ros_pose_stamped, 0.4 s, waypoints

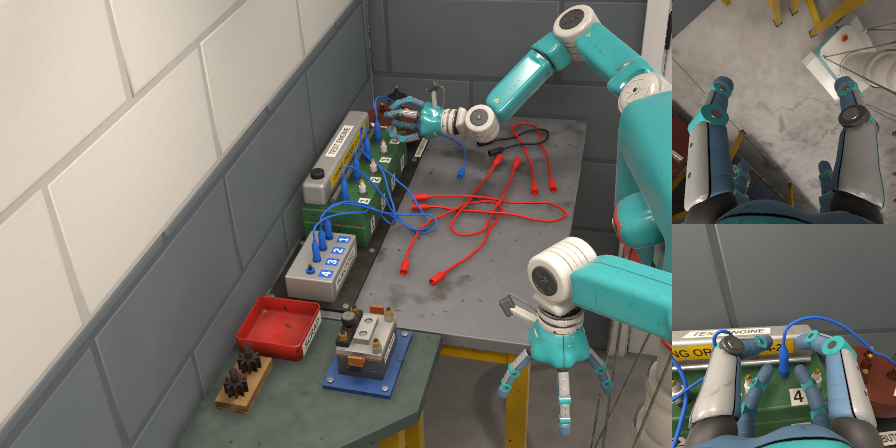R 546 -566 966, 93 -35 -6, -28 -64 -71, 38, tips 0 -25 124, 26 0 123, 0 26 123, -26 0 123. L 328 346 984, -1 0 -100, -1 -100 0, 126, tips 0 73 123, 73 0 123, 0 -73 123, -73 0 123. Base. Camera 528 1243 1881, 8 -83 -55, -100 -4 -9
right_pose: {position: {x: 0.5456, y: -0.5660, z: 0.9660}, orientation: {x: -0.609, y: 0.398, z: -0.670, w: 0.149}}
right_gripper: {position: 0.0379}
right_thumb: {thumb_x: 0.0000, thumb_y: -0.0255, thumb_z: 0.1236}
right_index: {index_x: 0.0257, index_y: 0.0000, index_z: 0.1229}
right_middle: {middle_x: 0.0000, middle_y: 0.0259, middle_z: 0.1233}
right_ring: {ring_x: -0.0259, ring_y: 0.0000, ring_z: 0.1231}
left_pose: {position: {x: 0.3284, y: 0.3456, z: 0.9844}, orientation: {x: 1.000, y: -0.003, z: -0.003, w: 0.002}}
left_gripper: {position: 0.1261}
left_thumb: {thumb_x: 0.0000, thumb_y: 0.0727, thumb_z: 0.1231}
left_index: {index_x: 0.0728, index_y: 0.0000, index_z: 0.1231}
left_middle: {middle_x: 0.0000, middle_y: -0.0728, middle_z: 0.1231}
left_ring: {ring_x: -0.0728, ring_y: 0.0000, ring_z: 0.1231}
base: {forward: 0.0000, left: 0.0000, turn_left: 0.000}

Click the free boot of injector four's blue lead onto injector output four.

right_pose: {position: {x: 0.4800, y: -0.5563, z: 0.9729}, orientation: {x: -0.618, y: 0.516, z: -0.560, w: 0.198}}
right_gripper: {position: 0.0365}
right_thumb: {thumb_x: 0.0000, thumb_y: -0.0253, thumb_z: 0.1237}
right_index: {index_x: 0.0255, index_y: 0.0000, index_z: 0.1231}
right_middle: {middle_x: 0.0000, middle_y: 0.0256, middle_z: 0.1232}
right_ring: {ring_x: -0.0256, ring_y: 0.0000, ring_z: 0.1234}
left_pose: {position: {x: 0.3278, y: 0.3459, z: 0.9844}, orientation: {x: 1.000, y: -0.003, z: -0.002, w: 0.003}}
